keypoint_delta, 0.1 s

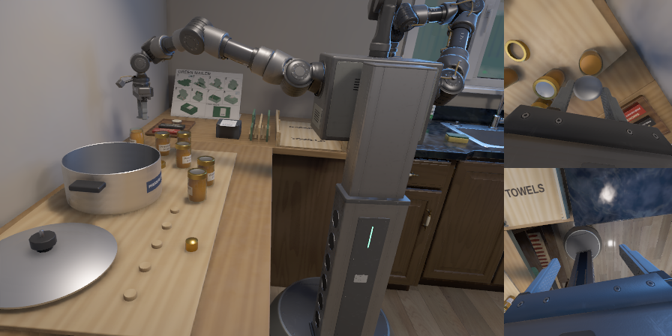R 570 174 1479, 0 100 0, 100 0 4, 110. L -432 347 1374, 0 100 0, -51 0 86, 51. Base. Camera 508, 2 37 93, 100 -7 0

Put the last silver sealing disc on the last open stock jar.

R500500500 L497502497505499491493499510 B500500500
